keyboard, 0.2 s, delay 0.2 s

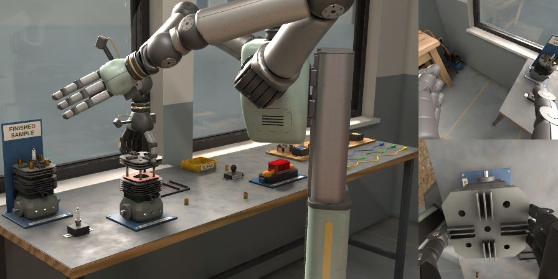R -213 447 1758, 0 100 0, -70 -1 72, 106, tips 0 -63 145, 23 61 147, 0 61 147, -23 61 147. L -289 193 1266, -84 50 21, 24 0 97, 126, tips 0 76 145, 23 -74 147, 0 -74 147, -23 -74 147. Base. Camera 661, 0 22 98, 100 -1 0

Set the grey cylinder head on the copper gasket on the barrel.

R> f13 x15
